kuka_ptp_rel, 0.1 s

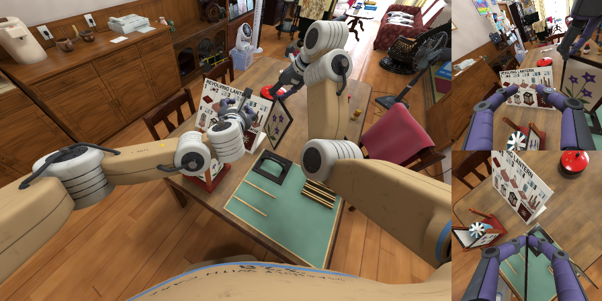R joints 52 -3 10 81 -8 -109 87, 585 -279 1146, 41 9 -91, 8 -99 -6, 0, tips 0 -7 144, 0 7 145. L joints 66 -7 -89 83 12 -70 143, 532 -128 1169, 89 -32 -32, -41 -87 -28, 30, tips 0 24 146, 0 -23 146. Torso joints 642. Base. Head -9 51. Camera 92 -14 1505, 62 -10 -78, -16 -99 0

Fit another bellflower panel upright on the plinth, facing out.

R: PTP_REL {A1 0.22, A2 0.21, A3 -6.46, A4 0.23, A5 3.02, A6 1.89, A7 7.83}
L: PTP_REL {A1 0.20, A2 -1.30, A3 -1.09, A4 -1.43, A5 1.42, A6 -0.46, A7 0.74}
L: GRIP(29.9)
